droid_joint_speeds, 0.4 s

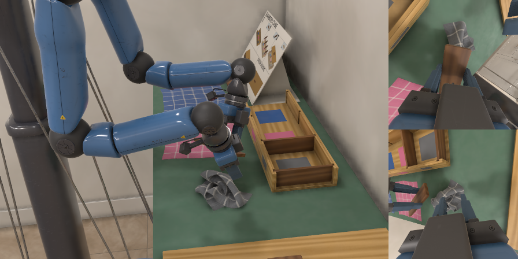R joints 5 -15 117 24 -86 -7, 407 -155 143, 30 38 -88, 12 -93 -36, 36. L joints -20 9 88 24 -106 -29, 406 2 118, -29 -32 -90, -75 -52 42, 53. Torso joints 805. Base. Camera 280 -1188 825, 3 88 -47, 100 -7 -7

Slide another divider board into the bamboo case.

[-0.31, -0.15, 0.03, 0.08, 0.60, 0.73, 0.62, 0.26, 0.52, -0.80, 0.35, 0.14, 0.30, 0.54, 0.000, 0.000, 0.000, 0.000]
